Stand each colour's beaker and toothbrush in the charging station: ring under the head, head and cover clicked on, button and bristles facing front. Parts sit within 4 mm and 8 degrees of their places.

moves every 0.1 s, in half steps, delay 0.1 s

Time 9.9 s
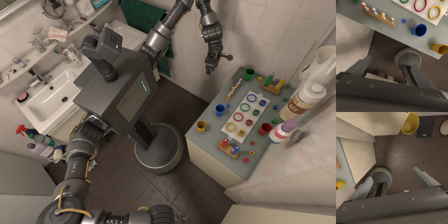C561 R479693225500600500451500413110e419613237 L535713424500600500451500413110e517610474

hold
R500494500 L500494500
R500482500e500482500 L500482500e500482500
R500464500e500464500 L500464500e500464500
R500450500e500452500 L500450500e498452500
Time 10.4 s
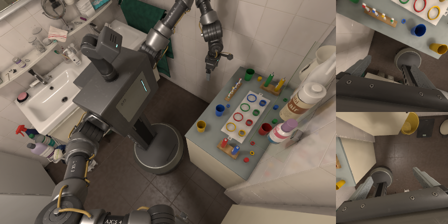C561 R480690225500600500451500413110e419612237 L535710424500600500451500413110e517609474

R498444500e500450502 L498444500e496450501
R498448500e500452502 L498448500e496450501
R500452500e500452502 L500452500e498452500
R500458500e500456500 L500458500e502458500
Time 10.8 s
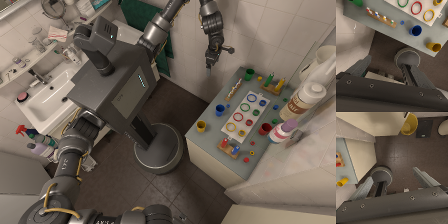C561 R479680225500600500451500413110e419602238 L535700424500600500451500413110e516599474

R500460500e500458498 L502460500e504458499
R500470500e499464494 L500470500e508464499
hold
R500496500
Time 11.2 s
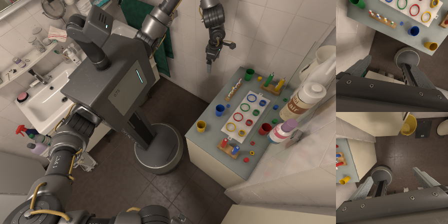C561 R479673225500600500451500413110e419594237 L535693424500600500451500413110e517591474

R500500500 L500500500
hold
hold
hold
R500500502
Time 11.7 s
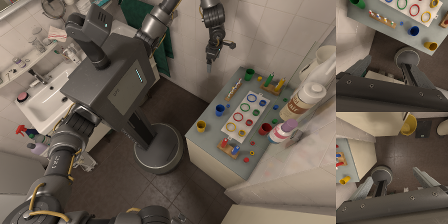C561 R480673225500600500451500413110e419593237 L535693424500600500451500413110e517590474

R505508503500494500500
R514522510500486498500
R521538517499476496500e510530486
R530552526499468494500e511544480
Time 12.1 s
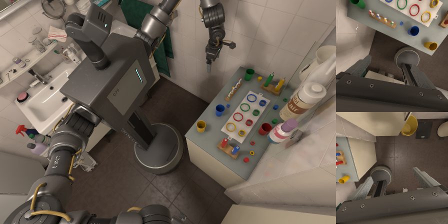C561 R481675226500600500455500411110e420594237 L535693424500600500451500413110e517590474

R535566533501460492500e515556478
R542572542500454488500e515564478
R548578552499448482500e515574476
R553580561499444478500e510582474
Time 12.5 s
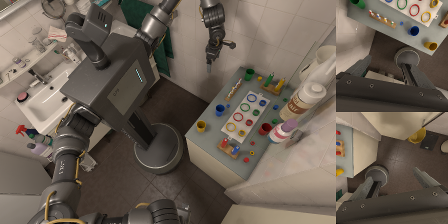C561 R487687232506600501479502402110e423604233 L535693424500600500451500413110e517590474

R554580567498444474500e508592475
R553576571498444470500e503602475
R551566571497448466500e490606475
R550554568495452462500e487608480
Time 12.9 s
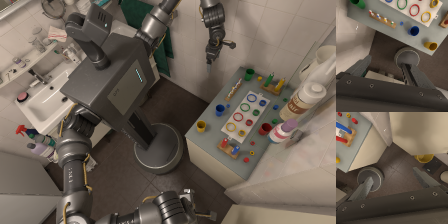C561 R498703245521598504518500402110e426622228 L535693424500600500451500413110e517590474

R545542562492458459500e477608483 Le502496500
R540528551488464457500e472604488
R532518538486472458500e464598491
R526506525484480460500e459594494
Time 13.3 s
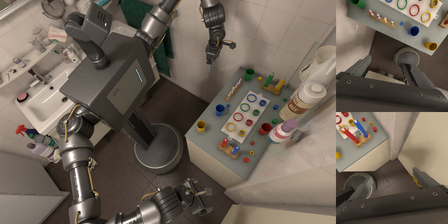C561 R507712257544589508544486411110e422643225 L535693424500600500451500413110e517590474

R518498510483486464500e455586496
R510494497479492467500e456582502
R502492488480498471500e454570503
R497490482480500477500e458558504
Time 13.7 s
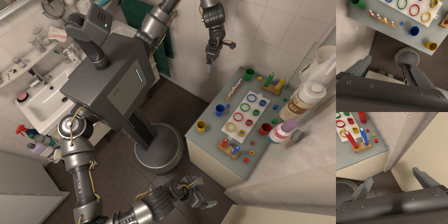C561 R511712260564577504548464420110e414660225 L535693424500600500451500413110e517590474

R493490479481502482500e462548503
R491490477484504486500e468536505
R491492481488504490500e472530504
R494494485491504491500e480520505
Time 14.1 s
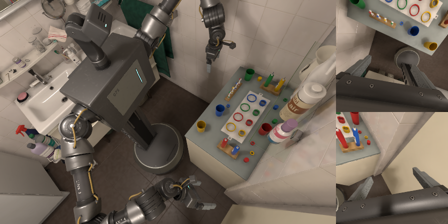C561 R510710256574567494541448425110e407670225 L535693424500600500451500413110e517590474

Re488512502
R497498496
hold
hold
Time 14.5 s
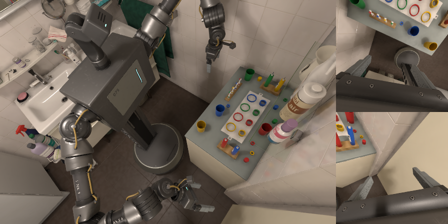C561 R509709254576564490538444427110e404672226 L535693424500600500451500413110e517590474

hold
hold
R505498505500500498500
R514494516499500492500
R526488529502500486500
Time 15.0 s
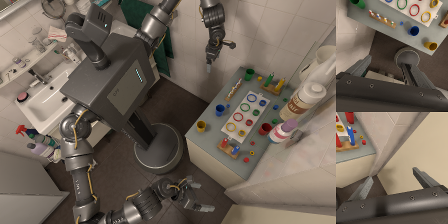C561 R510709255577563490537443427110e404672226 L535693424500600500451500413110e517590474

R534480540503504479500e511544521
R539474547506508473500e512560531
R537468549508514471500e512572539
R531468544512520470500e507582548
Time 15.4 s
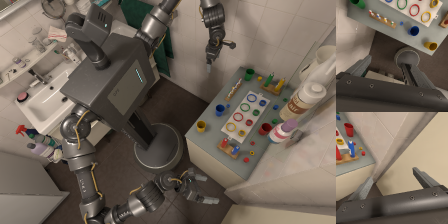C561 R517705262585552488526440424110e406680229 L535693424500600500451500413110e517590474

R517472534516528473500e504588558
R499486518521536481500e498596567
R479502505527542490500e493596576
R459526496535546501500e486596583
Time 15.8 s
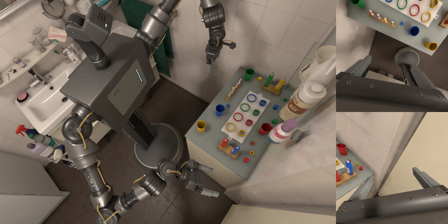C561 R519701268588541476501448415110e408696240 L535693424500600500451500413110e517590474

R442548492540546510500e478588588
R429566496543542518500e474578587
R420576504544538524500e471564581
R413588515546532528500e470554575
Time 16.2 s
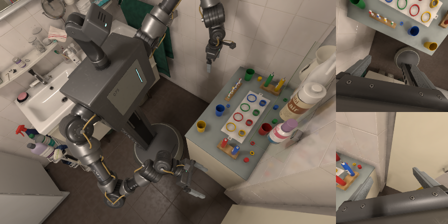C561 R508711268576555465478471407110e404715258 L535693424500600500451500413110e517590474

R418580522544526526500e470540561
R429568528540518523500e475532552
R443554528533514517500e480524541
R460538520522510513500e486516528
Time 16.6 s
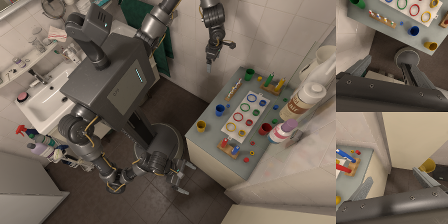C561 R492726273560576474466494406110e398725272 L535693424500600500451500413110e517590474

R477522511e492506515
R492508503505502503500e497502505
R500500500e502498498
hold
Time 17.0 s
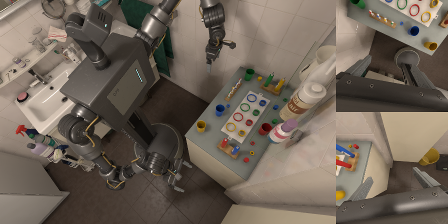C561 R488730275555580478463500407110e396727277 L535693424500600500451500413110e517590474

hold
hold
L500500500498500500500
L502504498494502499500
L507512493487504496500
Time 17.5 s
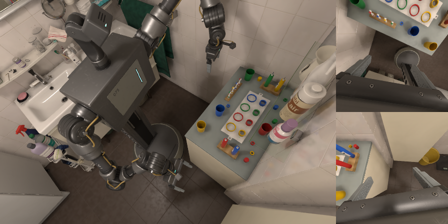C561 R489729275555580478463500407110e396727276 L535693424500600500451500413110e517590474

L510518488481506493500e489528538
L516524484472508490500e485540551
L519528479466510487500e481554563
L522530471461508481500e478572574
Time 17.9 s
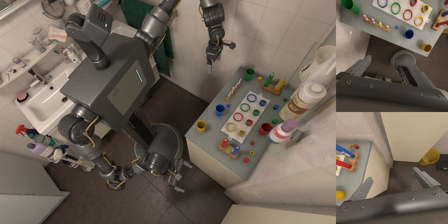C561 R489729275555580478463500407110e396727276 L537696422504599487447491415110e515596481

L525532464456508478500e473590577
L530530457454506472500e469606577
L533528451453504468500e468620571
L532524445455498466500e468632561
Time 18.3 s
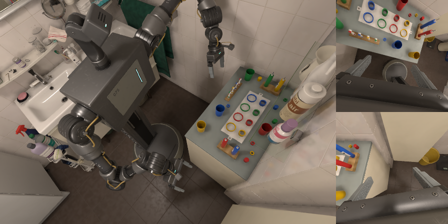C561 R489729275555580478463500407110e396727276 L542702416516590460440476423110e510612495

L530522443457494466500e468644547
L528518441461490467500e467650535
L526516442465488469500e472646516
L524514442470486472500e476640501
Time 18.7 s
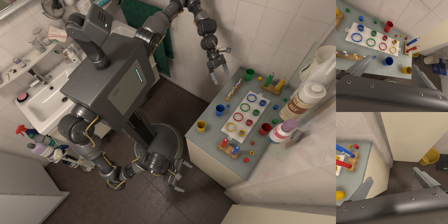C561 R489729275555580478463500407110e396727276 L548707405535569437436468430110e504639505

L518516445474484475500e478632489
L513514448479482481500e483620478
L505514451484484484500e486608470
L502512455488486490500e488594469
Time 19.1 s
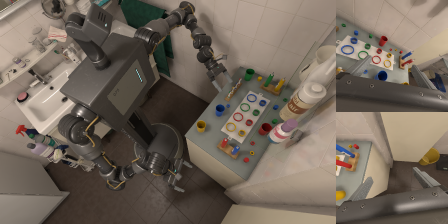C561 R489729275555580478463500407110e396727276 L552710394552550431438466429110e500665504

L499510464491488493500e490576471
L498508472493492495500e492556475
L497504480495494497500
L498502488
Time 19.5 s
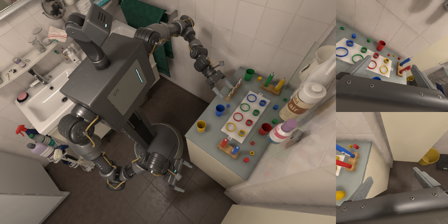C561 R489729275555580478463500407110e396727276 L552712386560542432442465427110e498681498

hold
hold
hold
L500500500
L504502497502498498500
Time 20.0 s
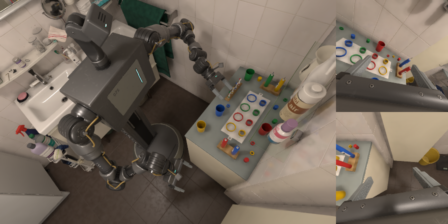C561 R489729275555580478463500407110e396727276 L552712385562541433443465426110e498684497

L509504493503494495500e500520486
L514508488507490491500e500538474
L518512481511486490500e498558458
L516520473515484490500e495576440
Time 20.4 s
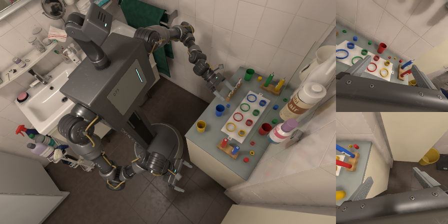C561 R489729275555580478463500407110e396727276 L554714383566540437445469422110e498688494

L511526464519482493500e497586422
L499536452526484498500e496592404
L483540440531490506500e498592387
L465542426534498513500e496584375
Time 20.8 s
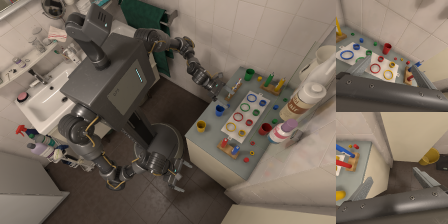C561 R489729275555580478463500407110e396727276 L556719376574546451453483413110e497704480

L445540415533508517500e497572369
L428534405533518521500e499560365
L416528405532526524500e499546369
L412516408527530522500e498532375
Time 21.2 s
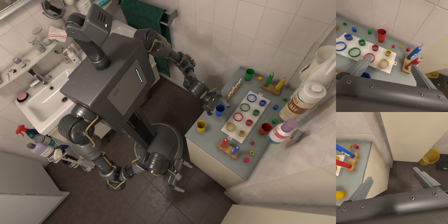C561 R489729275555580478463500407110e396727276 L544727359564565459448497415110e496718455

L413508418521532519500e495520394
L426502434516528516500e496512414
L445500453510522513500e495508438
L466498475505514507500e497504462
